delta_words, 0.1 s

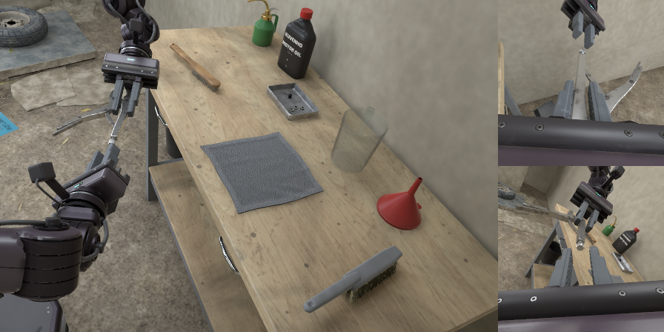R -166 526 536, -1 11 99, 77 -64 8, 22. L -167 530 679, 1 35 -94, -100 0 -1, 19. Camera 1600, 12 68 72, 99 -17 0

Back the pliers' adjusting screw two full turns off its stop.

R right 1 down 1 away 15 tipaway 0 L left 1 up 1 tipnear 2 close 19
